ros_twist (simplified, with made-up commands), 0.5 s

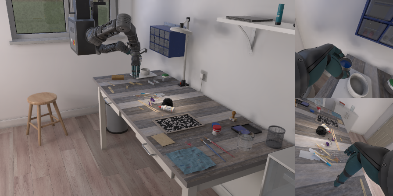R 318 -410 150, 9 -5 -99, -50 -87 0, 96, tips 15 -12 123, 21 106 124, 4 106 125, -13 107 122. L 522 39 150, 50 -51 -70, -72 -69 -1, 37, tips 16 -20 124, 24 -71 125, 6 -73 125, -10 -43 56. Base. Camera -491 -2279 772, 40 84 -37, 91 -42 2

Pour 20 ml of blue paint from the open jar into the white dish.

right_twist: {linear: {x: 0.000, y: 0.000, z: 0.000}, angular: {x: 0.00, y: 0.00, z: 0.00}}
right_gripper: {position: 0.096}
right_thumb: {thumb_x: 0.000, thumb_y: 0.000, thumb_z: 0.000}
right_index: {index_x: 0.000, index_y: 0.000, index_z: 0.000}
right_middle: {middle_x: 0.000, middle_y: 0.000, middle_z: 0.000}
right_ring: {ring_x: 0.000, ring_y: 0.000, ring_z: 0.000}
left_twist: {linear: {x: 0.028, y: -0.036, z: -0.027}, angular: {x: 0.23, y: 0.05, z: -0.52}}
left_gripper: {position: 0.023}
left_thumb: {thumb_x: 0.000, thumb_y: 0.000, thumb_z: 0.000}
left_index: {index_x: 0.000, index_y: 0.000, index_z: 0.000}
left_middle: {middle_x: 0.000, middle_y: 0.000, middle_z: 0.000}
left_ring: {ring_x: 0.000, ring_y: 0.000, ring_z: 0.000}
cmd_vel: {linear: {x: 0.000, y: 0.000}, angular: {z: 0.000}}
